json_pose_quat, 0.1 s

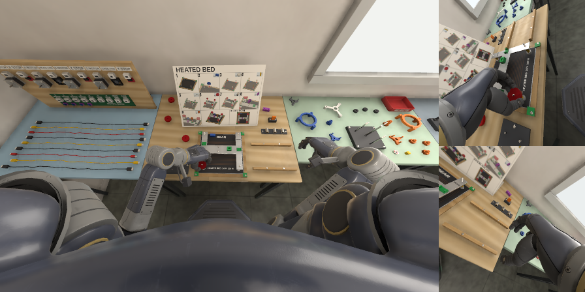R 321 -340 153, 0 0 -100, 100 0 0, 67, tips 15 5 124, 24 87 125, 6 88 125, -10 40 66, -21 40 59. L 320 78 62, 0 0 -100, -56 83 0, 26, tips 26 -26 124, 24 -68 125, 5 -66 124, -10 -42 56, -22 -42 51. Base. Head 0 63. Camera 94 0 685, 45 0 -89, 0 -100 0
{"right": {"position": [0.321, -0.340, 0.153], "rotation": [0.000, 0.707, 0.707, 0.000], "gripper": 0.067, "thumb": [0.015, 0.005, 0.124], "index": [0.024, 0.087, 0.125], "middle": [0.006, 0.088, 0.125], "ring": [-0.010, 0.040, 0.066], "little": [-0.021, 0.040, 0.059]}, "left": {"position": [0.320, 0.078, 0.062], "rotation": [0.003, -0.292, 0.956, 0.001], "gripper": 0.026, "thumb": [0.026, -0.026, 0.124], "index": [0.024, -0.068, 0.125], "middle": [0.005, -0.066, 0.124], "ring": [-0.010, -0.042, 0.056], "little": [-0.022, -0.042, 0.051]}, "base": [0.000, 0.000, 0.000], "head": [-0.001, 1.098]}

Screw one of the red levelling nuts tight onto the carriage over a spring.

{"right": {"thumb": [0.015, 0.006, 0.124], "index": [0.024, 0.088, 0.125]}, "left": {"position": [0.320, 0.077, 0.063], "rotation": [0.001, -0.234, 0.972, -0.001], "gripper": 0.012, "thumb": [0.010, -0.065, 0.106], "index": [0.022, -0.049, 0.119], "middle": [0.006, -0.051, 0.118], "ring": [-0.010, -0.043, 0.056], "little": [-0.021, -0.041, 0.051]}, "head": [0.000, 1.096]}
